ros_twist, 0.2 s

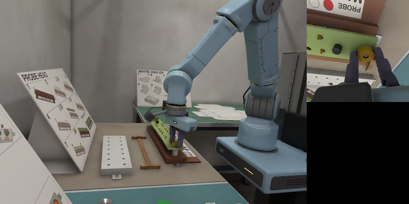R 460 97 68, 0 -1 -100, -39 92 0, 26. Base. Camera 680 713 306, -22 -96 -17, -97 22 7

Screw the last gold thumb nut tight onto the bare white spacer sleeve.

twist: {linear: {x: -0.007, y: -0.004, z: 0.000}, angular: {x: -0.01, y: -0.01, z: -0.55}}
gripper: {position: 0.000}
cmd_vel: {linear: {x: 0.000, y: 0.000}, angular: {z: 0.00}}
